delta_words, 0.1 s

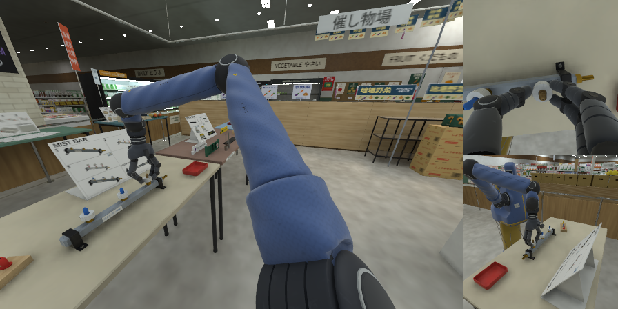R -418 376 671, 0 100 0, 51 0 86, 32, tips 0 -27 177, 15 26 178, -15 28 178. Camera 465, 0 35 93, 100 0 0

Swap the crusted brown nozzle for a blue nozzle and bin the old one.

R left 1 cw 19 open 6t500497500i500503500m500502500
